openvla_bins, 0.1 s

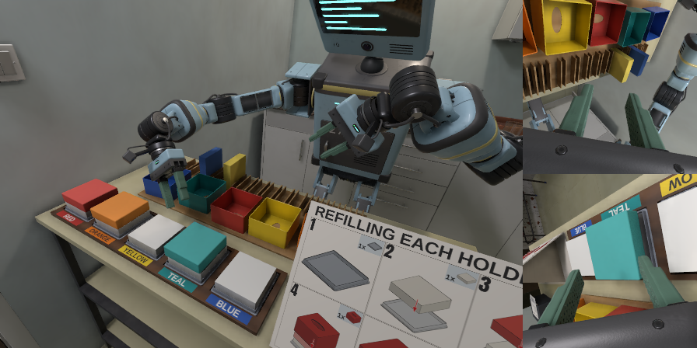R -221 67 645, 33 93 -16, -71 36 60, 63. L 137 -66 571, -56 32 77, -58 -81 -8, 38. Base. Camera 1339, 5 -87 -49

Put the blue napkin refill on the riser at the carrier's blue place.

129 116 142 131 125 134 147 128 128 128 128 128 128 88 128 128 128
